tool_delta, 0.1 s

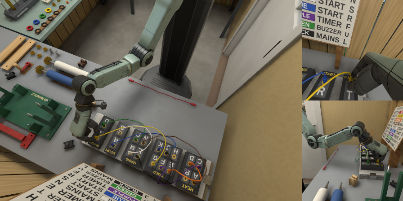R -247 747 143, 27 94 -22, -61 -1 -79, 1, tips 19 41 149, 21 69 151, 8 54 76, -13 51 68. Base. Camera 852, 2 91 41, 100 -2 0

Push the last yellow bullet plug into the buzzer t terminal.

R498500501500510500499t503509498i502491497m500500500r500500501 B500500500
